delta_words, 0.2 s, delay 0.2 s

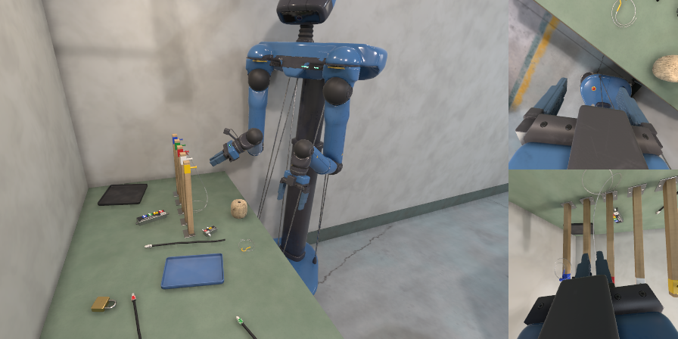R -165 469 1092, -83 56 -7, 19 15 -97, 14. L 177 551 906, -15 98 -16, -73 0 68, 94. Base. Camera 700, 2 42 91, 100 -5 0

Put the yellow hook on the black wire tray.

R right 61 down 29 near 106 tipaway 2 ccw 6 tipright 15 L right 0 B500500500
